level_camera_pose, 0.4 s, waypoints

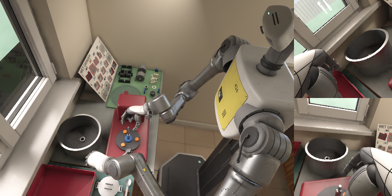R -26 881 554, -23 91 -34, -84 -1 55, 34, tips 13 16 134, 16 86 136, 7 47 80, -11 43 71. L -159 898 349, -16 98 8, 88 18 -44, 71, tips 9 9 133, 17 -110 135, 6 -47 84, -12 -43 76. Base. Camera 1101, 6 76 65, 100 -8 0
R493720389477591466416499555034t500500500i500500500m500500500r500500500 L460725337484598508588518456071t500500500i500500500m500500500r500500500 B500500500

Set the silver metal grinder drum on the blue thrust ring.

R494719390477591467415497552029t501504501i500495500r500500499 L459725338484598508587518454064t501494501i499505500m501500496r501499495
